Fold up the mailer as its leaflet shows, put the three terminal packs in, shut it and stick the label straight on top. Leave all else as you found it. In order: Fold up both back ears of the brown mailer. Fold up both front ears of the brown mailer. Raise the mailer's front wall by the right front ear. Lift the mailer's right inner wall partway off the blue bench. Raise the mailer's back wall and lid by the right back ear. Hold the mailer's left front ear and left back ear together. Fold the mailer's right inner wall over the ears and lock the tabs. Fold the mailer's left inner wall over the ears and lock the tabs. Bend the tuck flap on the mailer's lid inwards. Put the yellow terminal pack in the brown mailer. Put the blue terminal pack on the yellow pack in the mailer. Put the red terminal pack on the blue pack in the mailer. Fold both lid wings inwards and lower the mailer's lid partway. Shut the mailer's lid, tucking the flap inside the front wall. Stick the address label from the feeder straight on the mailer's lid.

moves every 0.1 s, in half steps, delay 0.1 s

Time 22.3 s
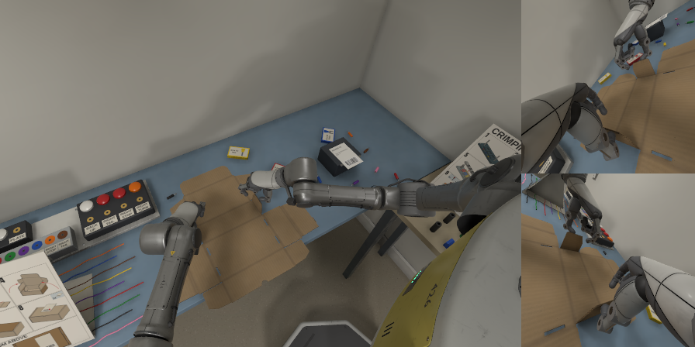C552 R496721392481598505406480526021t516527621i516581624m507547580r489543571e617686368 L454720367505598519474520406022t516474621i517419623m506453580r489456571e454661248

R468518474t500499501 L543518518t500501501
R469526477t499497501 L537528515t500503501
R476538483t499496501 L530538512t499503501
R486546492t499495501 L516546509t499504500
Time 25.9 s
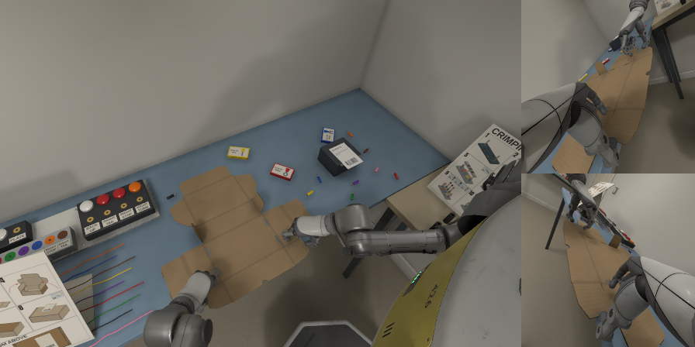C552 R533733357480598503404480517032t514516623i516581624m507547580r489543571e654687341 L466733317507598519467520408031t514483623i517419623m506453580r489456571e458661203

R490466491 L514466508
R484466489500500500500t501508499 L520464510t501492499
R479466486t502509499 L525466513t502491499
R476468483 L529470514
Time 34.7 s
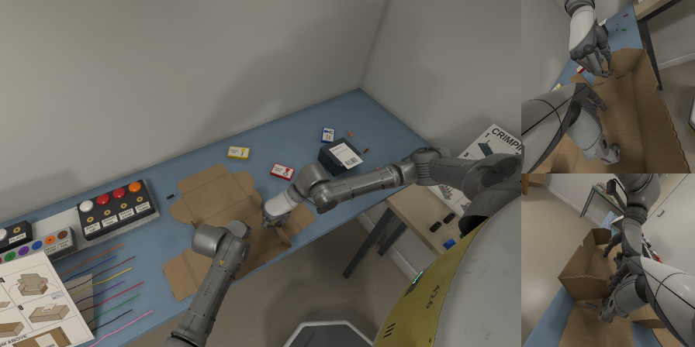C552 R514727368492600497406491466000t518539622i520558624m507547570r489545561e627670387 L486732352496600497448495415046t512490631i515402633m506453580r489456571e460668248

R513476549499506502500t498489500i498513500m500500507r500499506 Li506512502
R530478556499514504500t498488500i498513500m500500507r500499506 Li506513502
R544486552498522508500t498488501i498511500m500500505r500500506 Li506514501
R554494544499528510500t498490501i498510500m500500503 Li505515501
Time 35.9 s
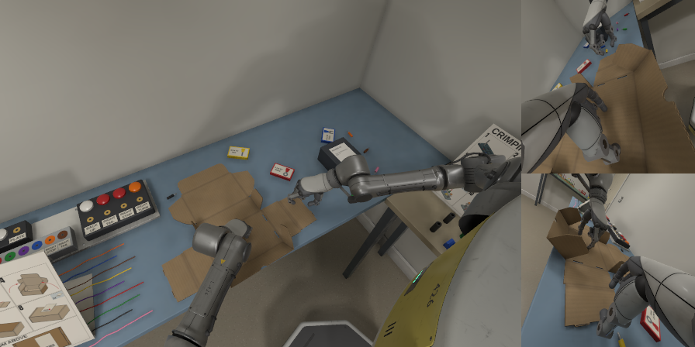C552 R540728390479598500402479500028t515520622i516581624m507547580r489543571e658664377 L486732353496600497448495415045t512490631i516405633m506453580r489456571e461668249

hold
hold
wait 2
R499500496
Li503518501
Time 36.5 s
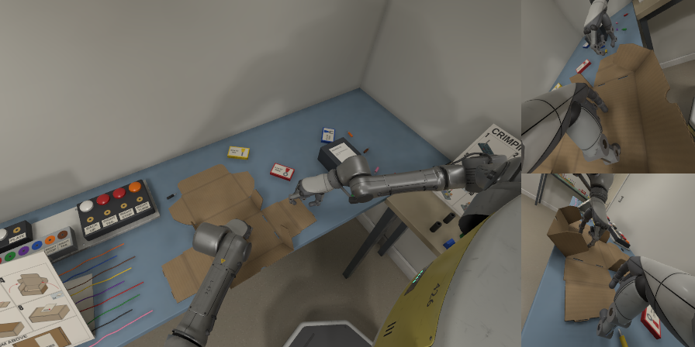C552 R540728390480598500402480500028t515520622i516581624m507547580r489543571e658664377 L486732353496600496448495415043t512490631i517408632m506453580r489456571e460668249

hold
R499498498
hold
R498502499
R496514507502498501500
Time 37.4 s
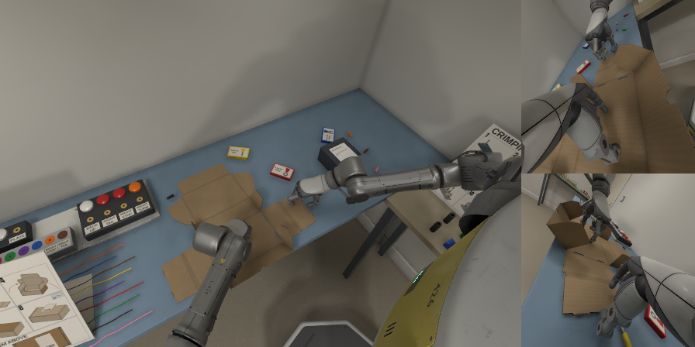C552 R539734393479598500402479497028t515520622i516581624m507547580r489543571e656664378 L486732353496600497448495415043t512490631i516408633m506453580r489456571e460668249

R481506493
hold
R492500492
R495492495 Li503514500
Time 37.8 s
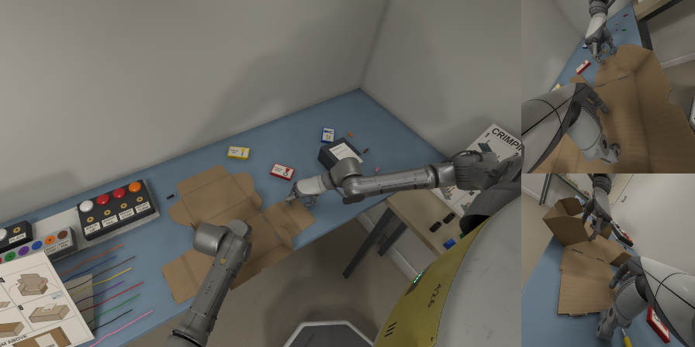C552 R537735393479598500402479496028t515519622i516581624m507547580r489543571e653665379 L486732353496600496448495415041t512490631i517411633m506453580r489456571e460668249

R495480495 Li503513500
R492466492t500502500 Li503512500
R488458490t501503500 Li502511500
R483456487t501504500 Li502509501
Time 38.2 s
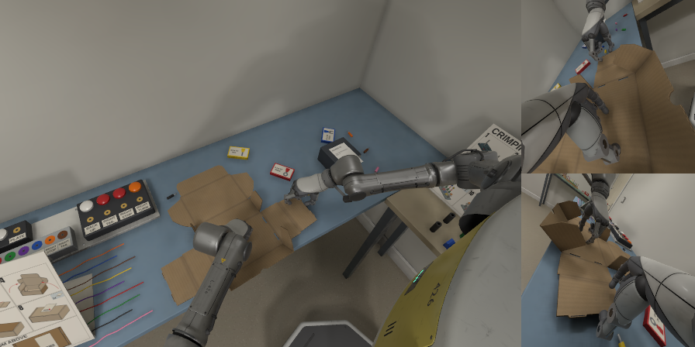C552 R536730392479598500402479496030t514518623i516581624m507547580r489543571e654664380 L486732353496600496448495415040t512490631i517413632m506453580r489456571e460668249

R477456485 Li502508501
R470460481 Li502506502
R472470482t501507499 Li502505502
R504496501 Li501504502
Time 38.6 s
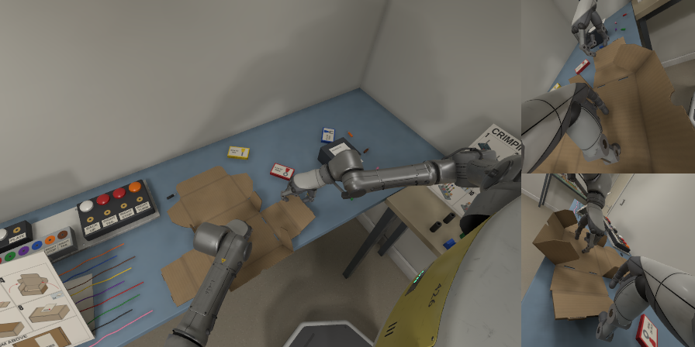C552 R532722390479598500402479496032t514516623i516581624m507547580r489543571e652664381 L486732353496600496448494415040t512490631i517414632m506453580r489456571e460668249

R539526523t502509499 Li501502502
R544556529 Li501502502
R528570518t501504499 Li501501502
R500552500t500498500 Li501500502
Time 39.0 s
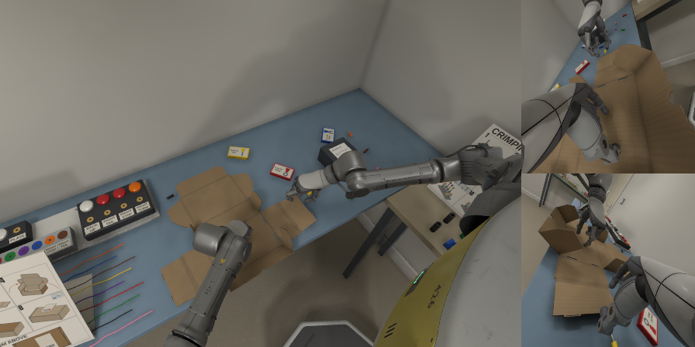C552 R538729394479598499402479496023t515524622i516581624m507547580r489543571e655661381 L486732352496600496447494415040t512490631i517413632m506453580r489456571e460668249

R480522488t499496500 Li501499502
R472488482 Li501498502
R471462479t500498500 Li501497502
R467446476
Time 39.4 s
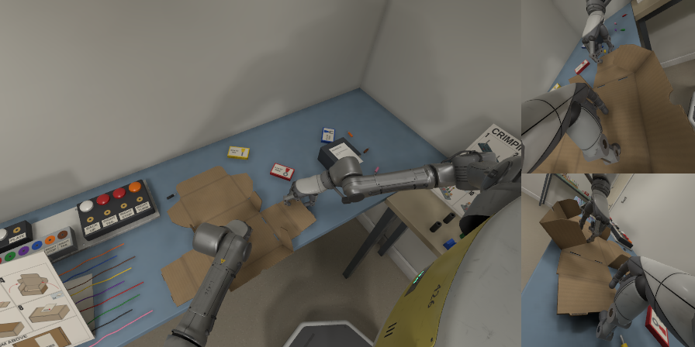C552 R535732392479598500402479496032t514516622i516581624m507547580r489543571e653665380 L486732352496600496447494415040t512490631i517413632m506453580r489456571e460668249

R464444473t501506500 Li501495502
R473462478t501509500 Li501494502
Rt502510500 Li501493502
Rt502510500 Li501493502
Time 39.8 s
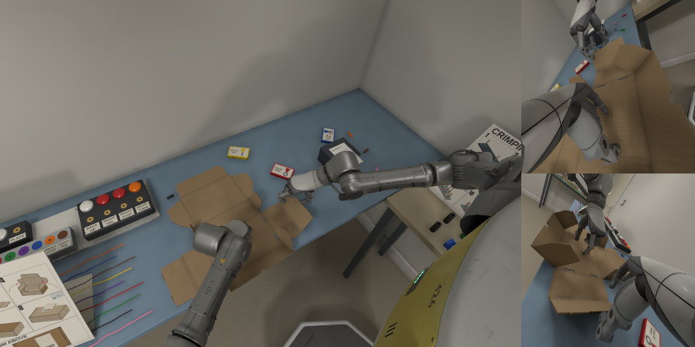C552 R530723389480598500402480496030t514517622i516581624m507547580r489543571e650666381 L486732352496600496447494415041t512490631i517412632m506453580r489456571e460668249

R498500499 Li501493502
R496496499 Li501493502
R482480491 Li501492502
R464458480t500501500
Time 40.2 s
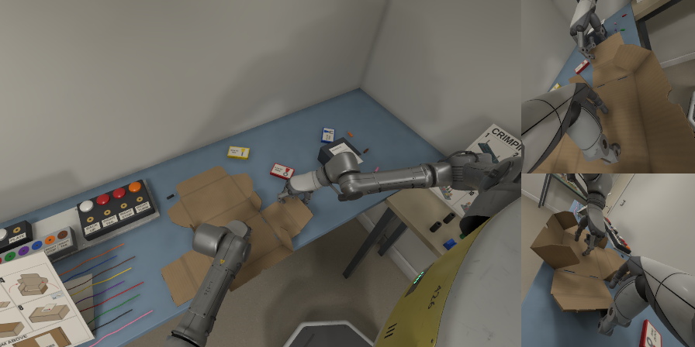C552 R530722388479598500402479496024t515523622i516581624m507547580r489543571e650666380 L486732352496600496447494415041t512490631i517411632m506453580r489456571e460668249

R450448469 Li501491502
R445448466t500501500 Li501490502
R442454463t500501500
R438462462 Li501489502
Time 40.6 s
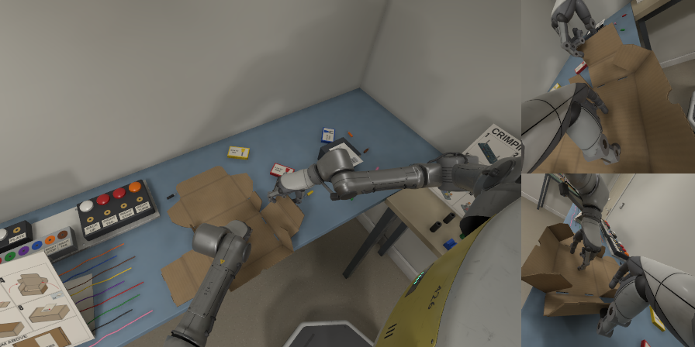C552 R520712382479598500402479496026t515522622i516581624m507547580r489543571e643669381 L486732352496600496447494415041t512490631i517411632m506453580r489456571e460668249

R435474459 Li501489502
R433482458t500501500 Li501488502
R431496458t500501500 Li501488501
R435504459 Li501487501
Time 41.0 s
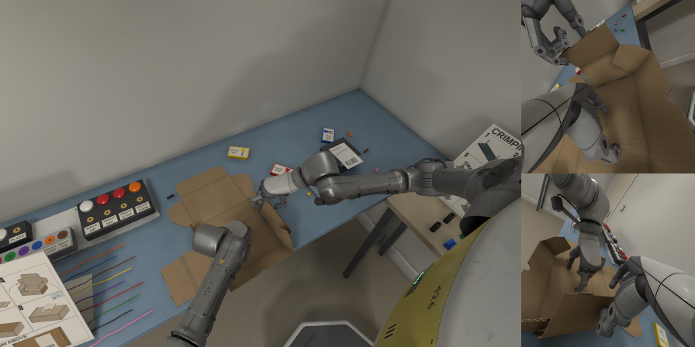C552 R506706374479598500402479496027t515521622i516581624m507547581r489543571e629675381 L486732352496600496447494415042t512490631i517411633m506453580r489456571e460668249

R456504473 Li500487501
R486498492
R513468512 Li500487501
R530440527500498500500i500498500 Li500487500
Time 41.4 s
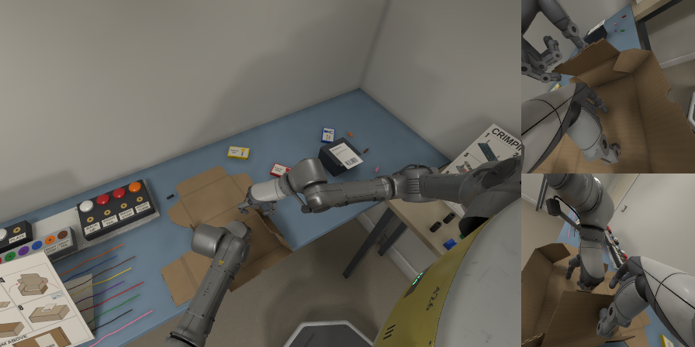C552 R499706369480598500402480496027t515521622i516581624m507547581r489543571e619679378 L486732351497600496447495415042t512490631i517409633m506453580r489456571e460668249

R525446553499488496500t500500499i501495500e516442561
R510474575500478492500i501495500 Li500486500
R494502590501470490500i501495500
R485522591501468488500t500502500i500498499
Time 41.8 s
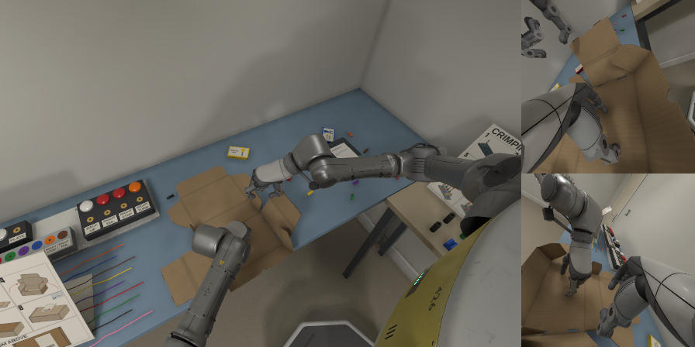C552 R503698378482598499402482488025t515521622i517577624m507547581r489543571e622668389 L486732351496600496447494415042t512490631i516409633m506453580r489456571e460668249

R481534588501468490500t501509499i501493497m500500497r500500498
R483542582503472490500t500502501i500498500m499500500r500500501
R491560556502482494500t501503501r500500501 Li500486500
R497572526501492496500t500501500i500501501m500500501r500500501
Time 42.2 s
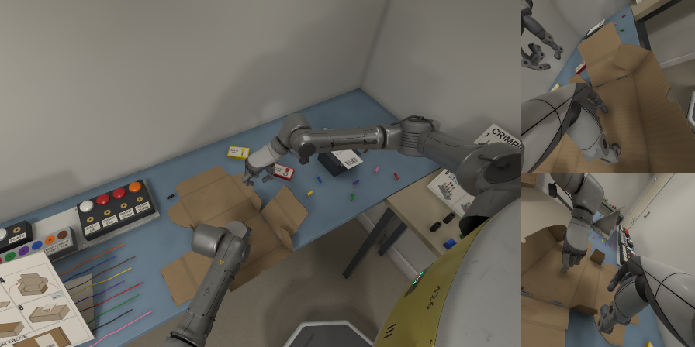C552 R500706398491600497407491465018t516526622i518572623m507547579r489543571e615654401 L486732351496600496447495415042t512490631i516409632m506453580r489456571e460668248

R500560506t500510498i501492497m500500498r500500498 Li500485500
R499532502t501502500i499500500m500501500r500500499
R500512500500500500500t500504500i500497500 Li500485501
Rt499498501i499504502m500500502r500500501
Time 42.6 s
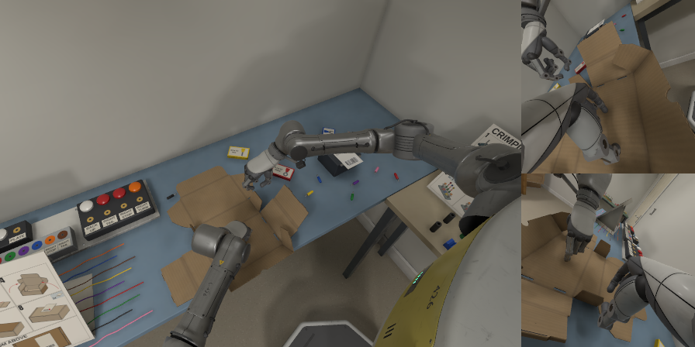C552 R500716400492600497407492463012t516530621i518570622m506547579r489543570e611656400 L486732351496600496447494415043t512490631i516409632m506453580r489456571e460668248

Li500485501
hold
Ri500501500
hold
R501502502
R501502504
R501502504
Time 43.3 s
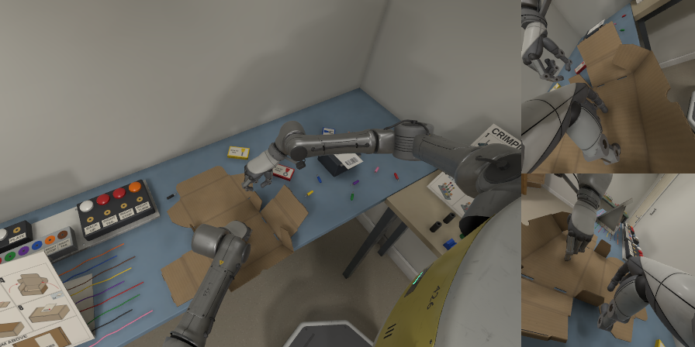C552 R500716400492600497408492463014t516529622i518573624m507547580r489543571e611656400 L486732351496600496447495415042t512490631i516409632m506453580r489456571e460668248

hold
hold
R498508493500498500500
R493516488
R493524490500498500500
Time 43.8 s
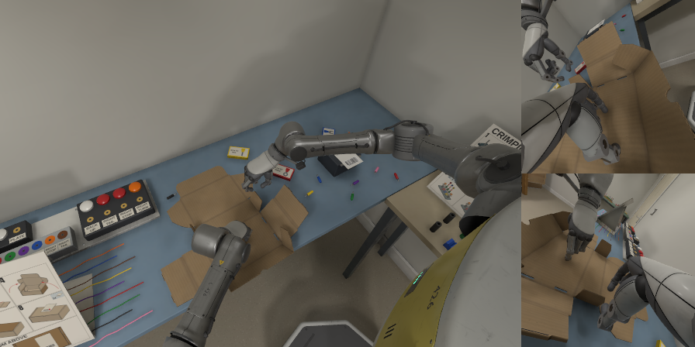C552 R500717399492600497408492462014t516529622i518573624m507547580r489543571e611656400 L486732351496600496447494415042t512490631i516409632m506453580r489456571e460668248

R495528496
R497530497
R497528497
R498518499
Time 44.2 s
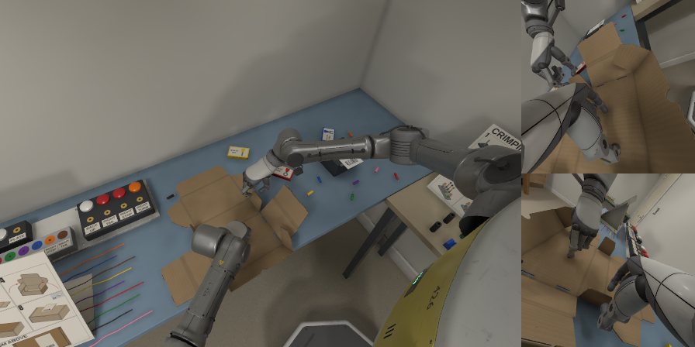C552 R498723398492600497408492461014t516529622i518573624m507547580r489543571e609659398 L486732351496600496447495415042t512490631i516409632m506453580r489456571e460668248

hold
R499502502
Rt500502500i500498500
Rt501505500i501495500
hold
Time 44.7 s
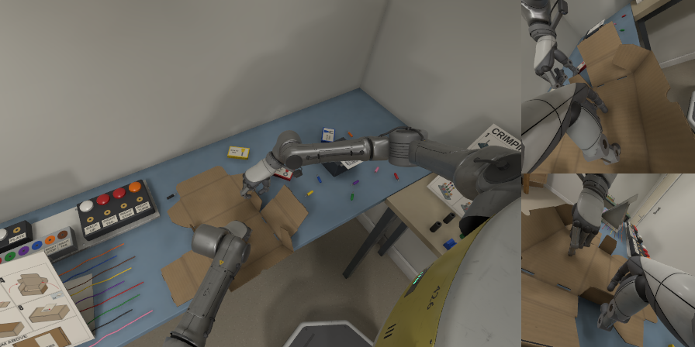C552 R498724398492600497408492462014t516529622i518572624m507547580r489543571e609660397 L486732351496600496447495415042t512490631i516409632m506453580r489456571e460668248

Rt501505500i501495500
Rt501505500i500495500
Rt501505500i500495500
Rt501505500i500495500
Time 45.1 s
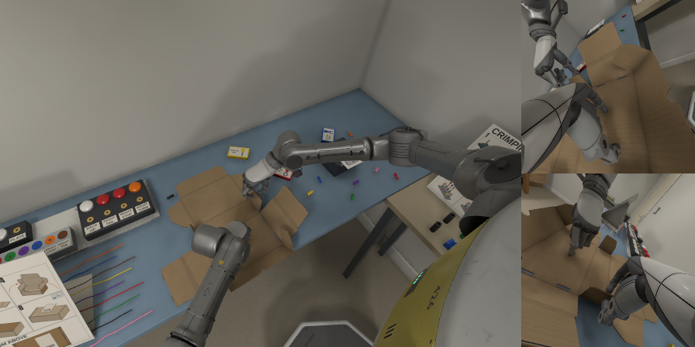C552 R498724398492600497408492462004t517536622i519566624m507547580r489543571e609660397 L486732351496600496447495415042t512490631i516409632m506453580r489456571e460668248

Rt501505500i501495500
Rt501505500i501495500
Rt501504500i501495500
Rt501505500i500495499
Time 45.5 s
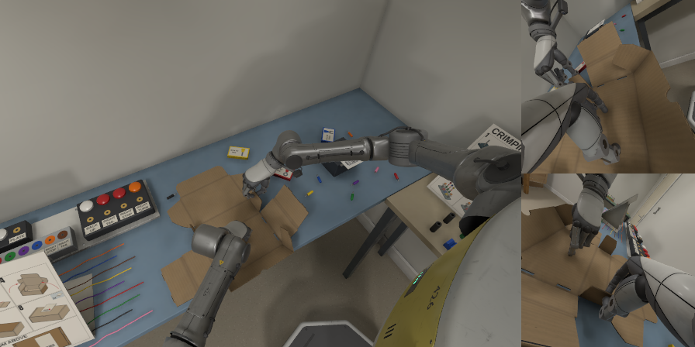C552 R498724398492600497408492462000t518542622i520560624m507547580r489543571e609660397 L486732351496600496447495415042t512490631i516409632m506453580r489456571e460668248

Rt500503499i500496498
Rt501510496i502490494m500500497r500500498
Rt501516492i503484490r500500497
R501500498t502518491i504483489m500500496r500500497
R502490484503500503500t502518491i503482489m500500497r500500497
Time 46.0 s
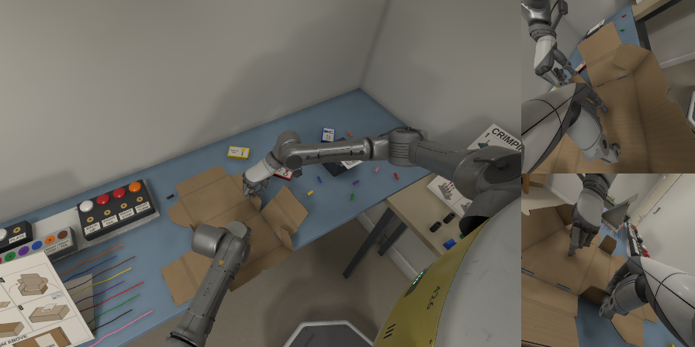C552 R498724398492600497408492462000t519544622i521558624m507547578r489544569e609660397 L486732351496600496447495415042t512490631i516409632m506453580r489456571e460668248

R502484469507500504500t502518492m500500497r500500497
R504484462509504505500t502518492m500500497r500500497 Li499485501
R507486458507508506500t502518492m500500497r500500497
R514490458507508506500t502518491m500500497r500501497
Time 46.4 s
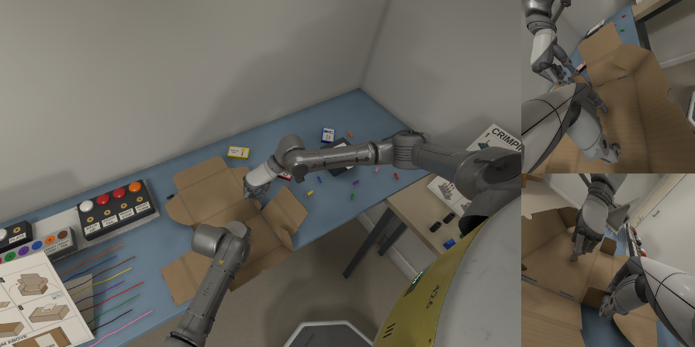C552 R498721392489599502408491463000t519544622i519558623m507547574r489544565e612662396 L486732351497600496447495415042t512490631i516409633m506453580r489456571e460668248

R520494460507504506500t502519491m500500497r500501497
R521500460507500506500t502519490m500500497r500501497
R521506460507500506500t502519490m500500497r500501498 Li500483500
R521510462507500506500t502519490m500501498
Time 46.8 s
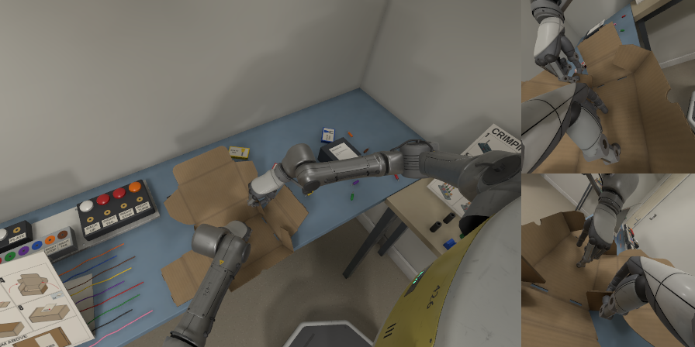C552 R502720385485598508407489464000t518544622i519557623m507547570r489545562e618667391 L486732351496600496447495415042t512490631i516410633m506453580r489456571e460668248

R520514464509500507500t502519491m500501498r500502499
R520520464509500507500t502519491m500502499
R518524466507500506500t502519491m500501499 Li500483499
R511522474505502505500t502519491
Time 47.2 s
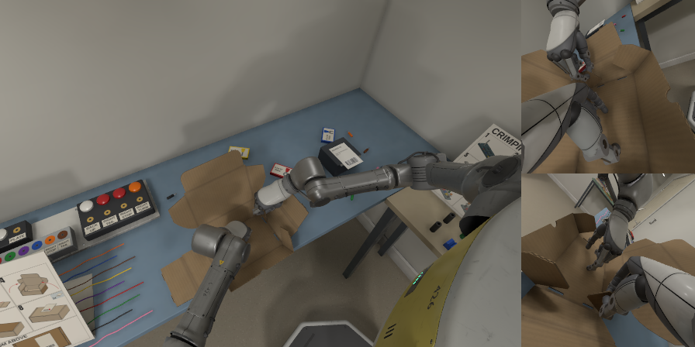C552 R506722380481597514408487464000t519544622i519557623m507548568r489546560e624672385 L486732351496600496447495415042t512490631i516409633m506453580r489456571e460668248

R503518480505504505500t502519491 L500530492i500483499
R500516485505504505500t502519491 L500504492i500483500
R499516487505504504500t502519491 L500474494
Rt502519491 L495438495493496504500
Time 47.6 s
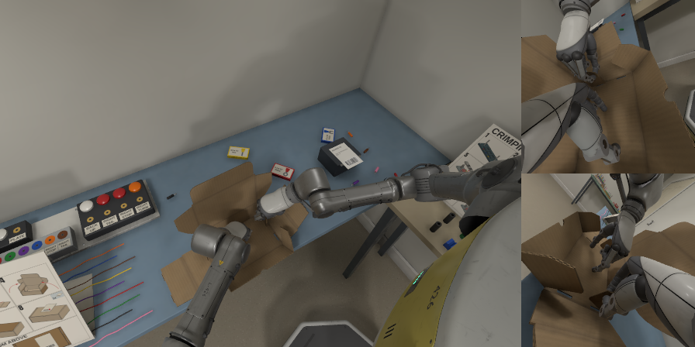C552 R507726376477595520407485466000t519544622i519558623m507549568r489547560e627678378 L486732350496600493447492415049t512490631i516397633m506453580r489456571e460667248

R502508494t501519491i503483490 L486406490497494503500i500509501
Rt501519491 L480400476498494501500i500515501
Rt501519491 L474406466i500514500
Rt501519491 L473428447498498499500
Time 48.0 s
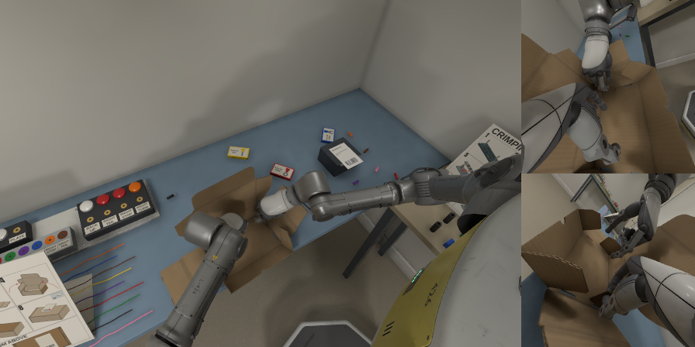C552 R507726375477595521407485466000t519544622i520557623m507549568r489547560e628680375 L483716348494599492450490414047t512490631i516401633m506453580r489456571e454661246

R501504498t501519491 L475452435i500503500
Rt501519491 L482474447i500501500
Rt501519491 L490486470
Rt502519491i502484490
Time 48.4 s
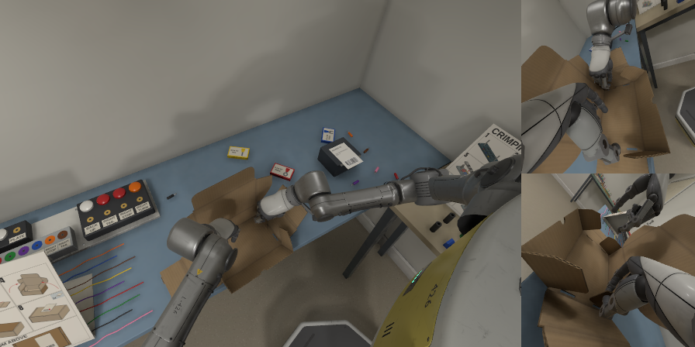C552 R507726375477595521407485466000t519544622i521557623m507549568r489547560e628679375 L478704337494599491451490413043t512490631i516408633m506453580r489456571e448655236

Rt502519491 L499500498
Rt501519491
Rt502519491
Rt502519491
Rt502519491
Rt502519491
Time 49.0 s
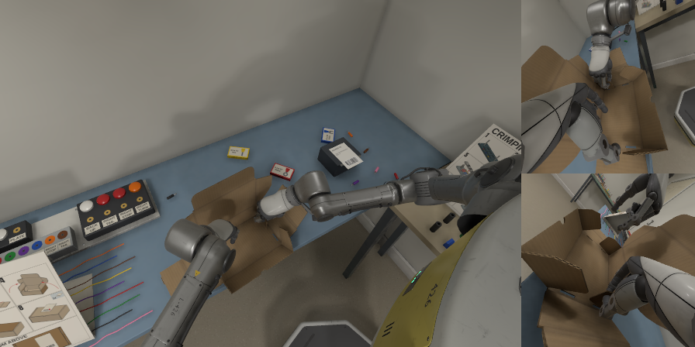C552 R507726375477595521407485466000t519544622i520557623m507549568r489547560e628679375 L477704336495599491451489414043t512490631i516408633m506453580r489456571e448654235

Rt502519491 L500500500
Rt502519491
Rt502519491
Rt502519491
Rt502519491
Rt502519491 Lt500501500i500499500
Rt502519491 Lt499505502i500494502
Rt502519491 Lt498512503i500488503
Rt502519491 Lt497517502i500483502
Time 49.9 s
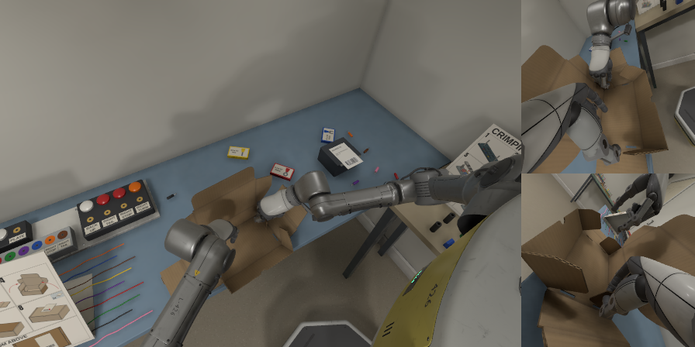C552 R507726375477595521407485466000t519544622i520557623m507549568r489547560e628679375 L477704336495599491451489414048t512493632i516404634m506453580r489456571e448654235

Rt501519491i503484491 Lt498515500
Rt501519491 Li501492499
Rt501519491 Li500497499
Rt501519491
Rt501519491
Rt501519491 L500500494502492492500t501496500i500507501
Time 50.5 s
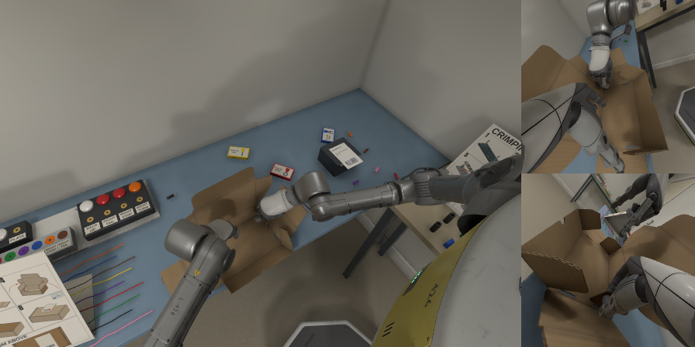C552 R507726375477595521407485466000t519544622i520557623m507549568r489547560e628679375 L477704336495599491451489414073t509510633i516388634m506453580r489456571e448654235

Rt501519491 L497502487506480477500t501493501i500511502
Rt501519491 L495502482509472467500t502490500i500513501
Rt501519491 L493504479510470463500t502490500i500512500
Rt501519491 L491504479510470463500t502489500i500511500
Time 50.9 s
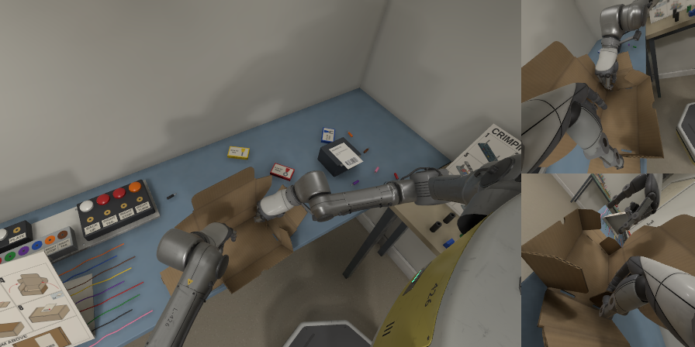C552 R507726375477595521407485466000t519544622i520557623m507549568r489547560e628679375 L477705335506600493458497409064t510505634i516396635m506453580r489456571e449656228

Rt501519491 L493504481510470463500t502489500i500510500
Rt501519491 L495504482510470463500t502489500i500505500
Rt501519491 L495506480510470463500t501495500i500505500
Rt501519491 L495506480510470463500t501496500i500503500
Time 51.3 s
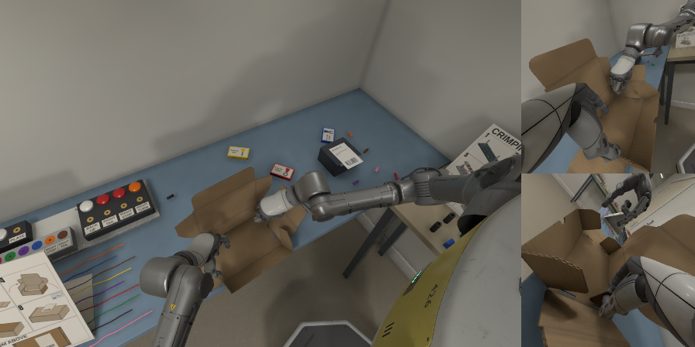C552 R507726375477595521407485466000t519544622i520557623m507549568r489547560e628679375 L477705331535593507483513402041t512490634i516411635m506453580r489456571e454661216

Rt501519491 L495506480510470463500t500499500
Rt501519491 L495506480510470463500t501489499i501511499m500500498r500500498
Rt501519491 L498508479510470463500t500499500i500501500m500500501r501500500
Rt501519491 L500508479510470463500t500498500i500503500m500500501
